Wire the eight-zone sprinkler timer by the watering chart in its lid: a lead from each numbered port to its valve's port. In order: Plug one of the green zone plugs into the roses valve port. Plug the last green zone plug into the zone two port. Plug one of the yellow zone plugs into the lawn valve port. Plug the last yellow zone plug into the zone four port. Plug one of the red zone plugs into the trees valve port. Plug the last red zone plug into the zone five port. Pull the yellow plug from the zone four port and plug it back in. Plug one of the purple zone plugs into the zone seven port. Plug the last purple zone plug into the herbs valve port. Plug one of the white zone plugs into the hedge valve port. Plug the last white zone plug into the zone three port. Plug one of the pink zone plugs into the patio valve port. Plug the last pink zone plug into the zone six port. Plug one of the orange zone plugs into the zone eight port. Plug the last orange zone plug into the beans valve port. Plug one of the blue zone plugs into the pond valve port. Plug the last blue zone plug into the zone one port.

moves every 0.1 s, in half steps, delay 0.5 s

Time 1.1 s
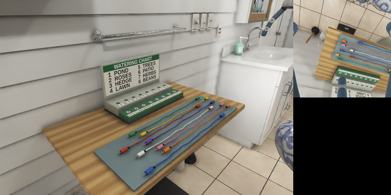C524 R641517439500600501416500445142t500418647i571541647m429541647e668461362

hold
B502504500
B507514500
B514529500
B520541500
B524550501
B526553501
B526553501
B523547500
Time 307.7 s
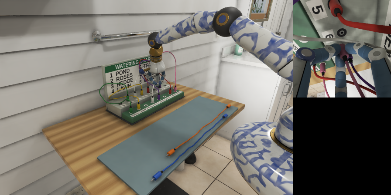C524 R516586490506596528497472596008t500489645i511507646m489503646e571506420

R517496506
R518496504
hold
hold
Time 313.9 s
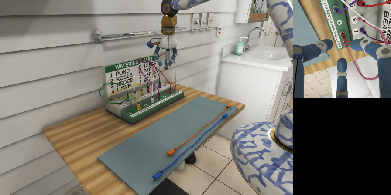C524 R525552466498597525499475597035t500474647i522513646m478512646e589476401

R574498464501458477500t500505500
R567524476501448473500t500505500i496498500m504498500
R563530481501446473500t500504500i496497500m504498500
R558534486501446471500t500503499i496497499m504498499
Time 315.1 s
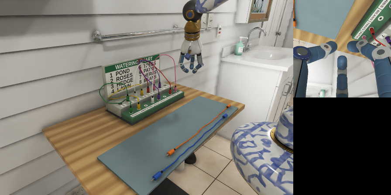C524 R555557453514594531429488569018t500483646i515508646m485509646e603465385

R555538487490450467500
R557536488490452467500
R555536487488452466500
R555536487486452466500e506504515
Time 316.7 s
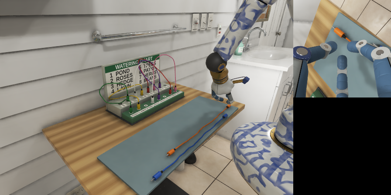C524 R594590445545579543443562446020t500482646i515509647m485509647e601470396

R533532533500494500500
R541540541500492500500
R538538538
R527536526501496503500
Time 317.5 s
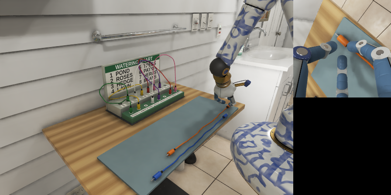C524 R600596452543579544446562443020t500482646i515509647m485509647e602473402

R500502500
Ri500501500
hold
Rt500502500i498500500m502500500
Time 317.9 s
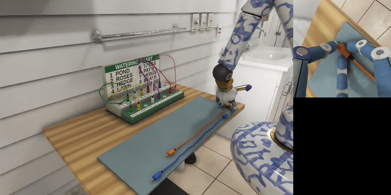C524 R603602455542579545446561442019t500482646i515509647m485508646e602477408

Rt500505500i496499500m504499500
hold
Rt500505500i496499500m504499500
Rt500505500i500501500m500501500
Rt500505500
Rt500501499i496499498m504499498
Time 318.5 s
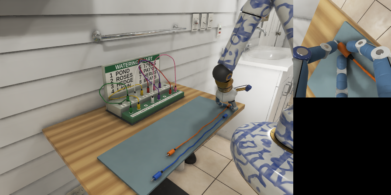C524 R603602454542579545446562442018t500483646i515508646m485508646e601477408

Rt500503498i492496497m508496497
R500496500i492496497
R500470500i493497497m507497497
R496444501
R479434506502500501500t500501499
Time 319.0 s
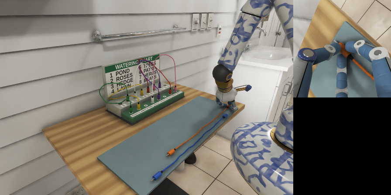C524 R603602455542579545446562442012t500489647i514507647m486507647e601477408

R456442512504500501500
R430462518506500502500m505499498
R414478522507502504500
R404490522507502504500i494499498
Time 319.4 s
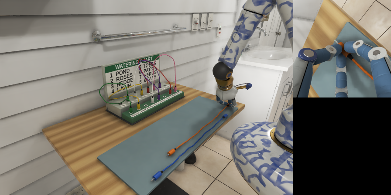C524 R603598455542579545446562442008t500491645i512505646m488505646e602476406

R403492524507500504500
R401494523507500504500e464528530
R403492524509500505500
R403492524509500505500
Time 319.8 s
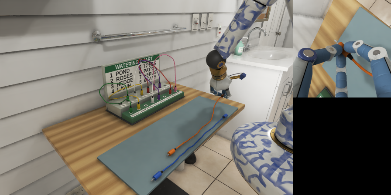C524 R592588457541578547445562444007t500492645i512505646m488505646e602471398

R404492522509500505500
R404494522509502505500
R407498523509500505500
R424512525
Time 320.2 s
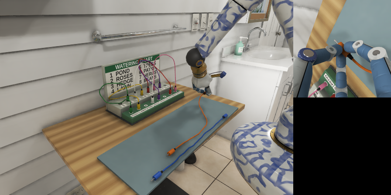C524 R569586463539577551442563448007t500492645i512505646m488505646e593477405

R446526522504500501500
R474522514
R492510506
hold
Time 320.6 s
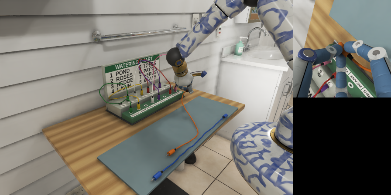C524 R552585467537575554440564452007t500492645i512505646m488505646e586483408

hold
R500504500509498510500
R500510500519496519500
R502514501521496524500
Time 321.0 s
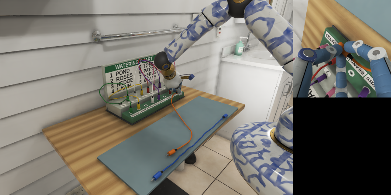C524 R542588471537574556439565454007t500492645i512505646m488505646e577490412

R502514501521496524500e505490491
R500514500522496522500
R500514500522496522500
R500514500521498524500
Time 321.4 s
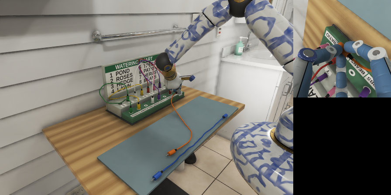C524 R542589471533573559437564456007t500492645i512505646m488505646e578490411

R501514503519498524500
R499512502512498515500
R497510503
R497506503
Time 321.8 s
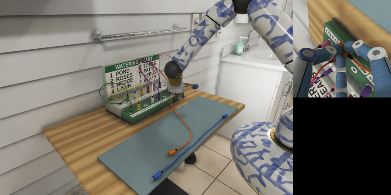C524 R541592471520567572428559464007t500492645i512505646m488505646e578487409

R497506503
R497504501
R497502501501502498500
R497502501506508494500t500498500i496500498m504500498
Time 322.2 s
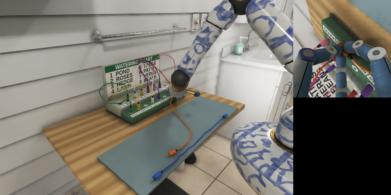C524 R541595472510561579421553469007t500492645i512505646m488505646e577488408

R496504501513516487500t500495501i499502499m501502499
R494504500514520484500t500493502i501503500m499503500
R494504500516522484500m499503501
R493506502516522484500i500503501m499504501
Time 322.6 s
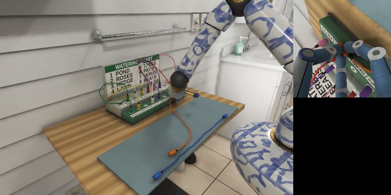C524 R540596473510560579421553469007t500492645i512505646m488505646e576489409

R493508502518520483500i500503501m500503501
R494506500518518483500
R496504501518516485500i499501500
R498502499511510491500i499499500m501499500
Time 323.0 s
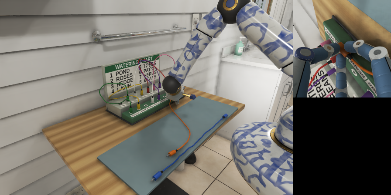C524 R540596473524553582424562482013t500486646i514506646m487506646e570495409

R498502499506504496500
R500500500
hold
hold
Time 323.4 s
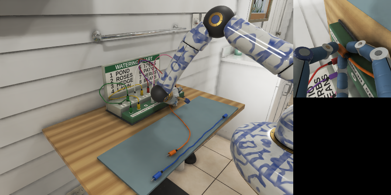C524 R539597473541539583430571501016t500485646i514509647m486509647e560505408

hold
hold
Rt500505500i494497499m505497499
hold
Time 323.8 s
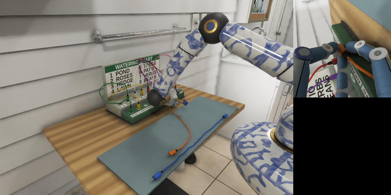C524 R539597473545534583433574506015t500485647i514508647m487508647e556510408

Rt500505500i499499499m501499499
Rt500503498i495497497m505497497
Rt500508496i489493494m511493494
Rt500511494i484490491m516491491
R503494497t500512494i484491491m516491491
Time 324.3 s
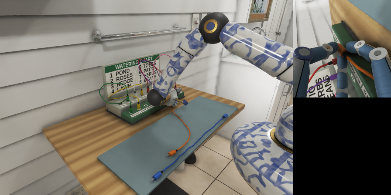C524 R539597473545534583432573506014t500485647i513508647m487508647e556510408

R510482491
R518464489497500508500
R527444495492500518500
R535428503486502529500e582402496
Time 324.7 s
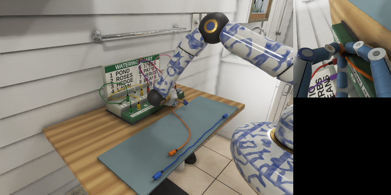C524 R539597473545534583432573506010t500488647i511506647m488507647e556510408

R538418513481502538500
R538414519478502545500
R538412519478504547500
R537416521476506547500
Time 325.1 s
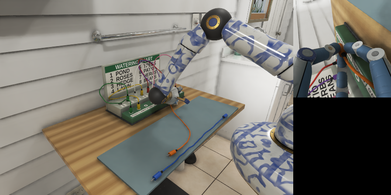C524 R540594471544535583431572506009t500488647i511506647m489506647e559505407

R533420526474506544500
R523430533472504543500
R511440542472506545500
R499452552472508543500
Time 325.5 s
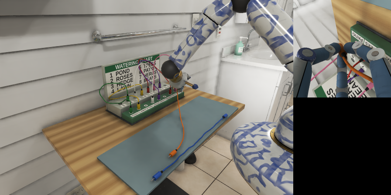C524 R549576474530558576413549498009t500488647i511506647m489507647e584479402

R487464563472508543500
R475476572471508543500
R467486579469508542500
R461494582469508542500e530570603
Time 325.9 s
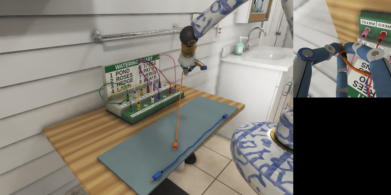C524 R554562478514576564403522495009t500488647i511506647m489507647e599470396

R456500584467508541500e520586608
R459514583466508537500e500604606
R460538579464508532500
R469570561468508521500
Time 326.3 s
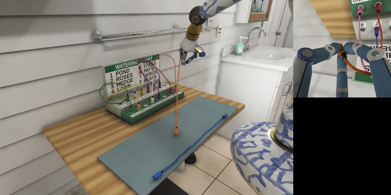C524 R551554490491588547400490500009t500488647i511506647m489507647e607472403

R482598534477504507500
R484604505485502495500
R476590483490500492500
R465564467494500494500
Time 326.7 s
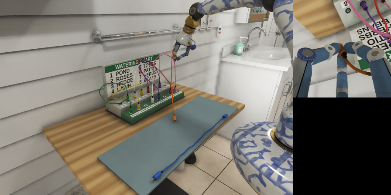C524 R542554507468591527407464511009t500488647i511506647m489507647e610489424

R459534454
R465510461
R482500479
hold
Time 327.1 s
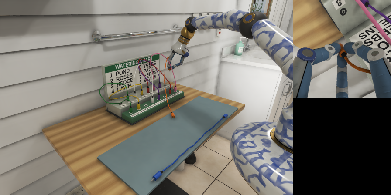C524 R538571514462592511411461522009t500488647i511506647m489507647e602511437

R501500498498500499500
hold
R500500500
hold
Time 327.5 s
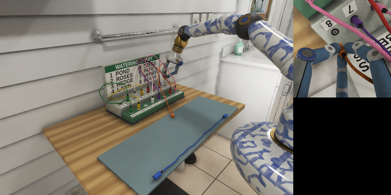C524 R530580507465593509410464523009t500488647i511506647m489507647e599510436

hold
hold
R502508501494500498500
R503518503487500494500
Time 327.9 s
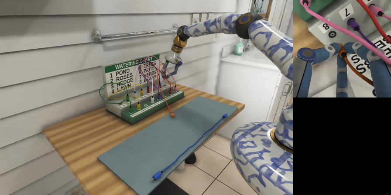C524 R529580506465593508410464523009t500488647i511506647m489507647e599510436

R502524505484500492500
R502524501486500493500
R503520499491500497500
R503514499
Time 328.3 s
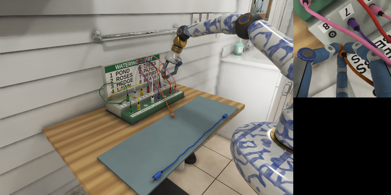C524 R529580506465593508409464523009t500488647i511506647m489507647e599510436

R500512500
R500510500
R500508500
R500504500
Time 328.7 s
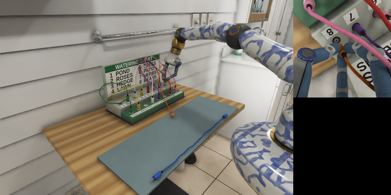C524 R530585506470595498408471526009t500488647i511506647m489507647e593520438

hold
hold
R498510499t500517490i478487485m523487485
R500518500t500523485i471483477m530483477
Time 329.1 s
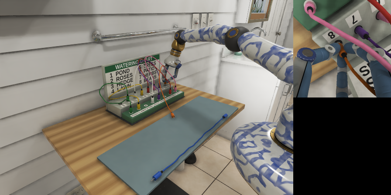C524 R530587506470595497408471527009t500488646i511506647m489507647e592523438

R500522500t500523485i470483476
R500524500m530482477
R498530499
R498532499
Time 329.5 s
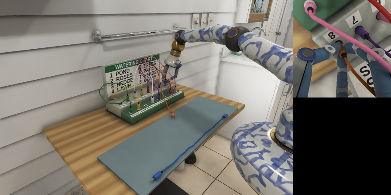C524 R530587506470595498408471527009t500488646i511506647m489507647e592522438

hold
hold
hold
hold
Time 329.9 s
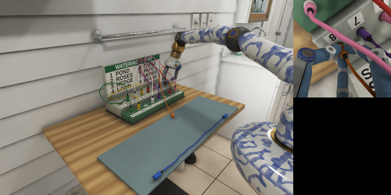C524 R530589506469595498408471527007t500490645i510506646m489508646e592523439

R499510497
R499498497t500520488i471482477
R499496497t500513493i479487485m521485485
Rt500498499i495497495m505495495
R501498498t500488502i508505500m492503500
Rt500487502i510506500m491504500
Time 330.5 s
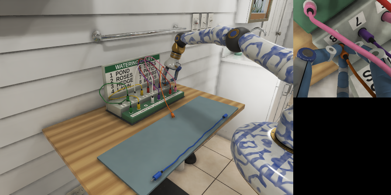C524 R530590506469595498408470527007t500491644i510506646m490509646e592523439

Rt500487502i511507501m490504501
R500498500t500495501i506504501m495502501
Rt500499500i501501500
Rm501500500
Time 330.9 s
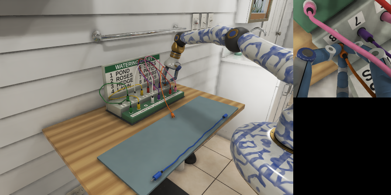C524 R530590506470595498408471527008t500489645i511506646m489508647e592523439

R500496500t500498499i502501500m498501499
R501480498502500501500t500495499i505503500m496503499
R501460498503500503500t500495500
R505448498504500506500m497502500
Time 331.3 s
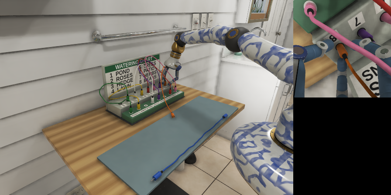C524 R530590506470595498408471527032t500475647i521512646m479512647e592523439

R510446497504500506500
R521448494505500504500
R530448493505500504500i501500500
R539448492504500506500
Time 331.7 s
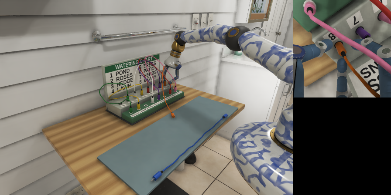C524 R530587506469595498408471526038t500473646i523514646m477513646e592522438

R543448491504500506500t500503500i498499500m501499500e558452486
R546450488504500506500t500503499i497499499m502499499e560452480
R546452482504500506500t500507498i492496498m508495498
R547456474504500506500t500501500i499500500m500500501
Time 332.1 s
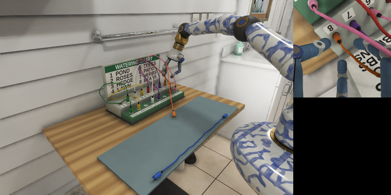C524 R533576505466594502409467525042t500471647i525515646m475514646e598513436

R546458469t500504499i495497499m505497499
R546458465503498503500t500498501i502501501m498501501
R543462466503498503500
R529476478
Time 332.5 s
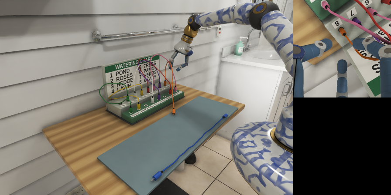C524 R542566503462592506411462524038t500474646i524514646m477514646e609502433

R511492493499500502500
hold
hold
hold
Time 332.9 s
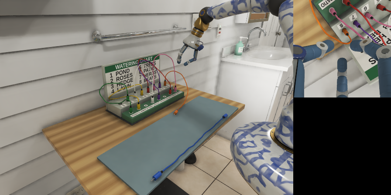C524 R551557497459591509412458522032t500476646i521512646m480512646e620490425

R500500500
hold
R508488490
R528460467496504499500
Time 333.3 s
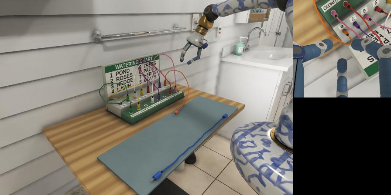C524 R554555495458590509412457522035t500474646i522513646m478513646e624487422

R539450448490512499500t500504500i497498500m503498500
R524476441475526500500
R500512445463538498500t500504500i496498500m503498500
R485534452455544495500t500504500i496498500m504498500
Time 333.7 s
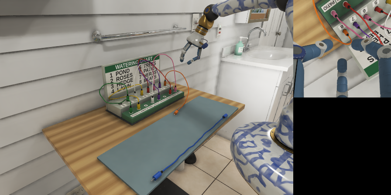C524 R554555495458590509412457522035t500474646i522513646m478513646e624487422

R478542459456546493500t500504500i496498500
R478546461458546492500t500501500i499499500m501500500
R475548462459544490500t500505498i494496497m506497497
R475546462460544488500t500499500i501500500m499500500
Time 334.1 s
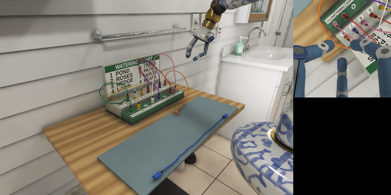C524 R559549485459591504416461538030t500478646i520512646m480511646e626480414

R477546463460544486500t500504499i495497498m505497498
R477546463461544485500t500508497i490495496m509494496e478522522
R475546462462544483500t500512495i486492493m514492493e477524524
R475548462462544481500t500497502i504502503m496502503
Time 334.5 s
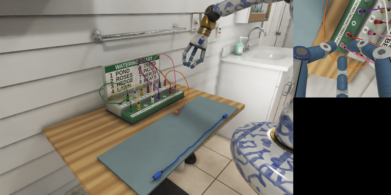C524 R555558475462592489434482573023t500481646i517510646m483510646e622481415

R475548462461542478500m492505505
R477548463462542476500
R478548465464542475500i504502501
R480548466465542473500i501501500
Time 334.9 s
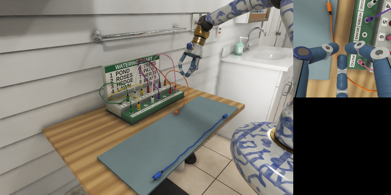C524 R550567467465590474460511591007t500488644i510506643m490506643e616484420

R482552473465540471500
R489558483464540471500
R494552492469534474500
R499530497484518486500
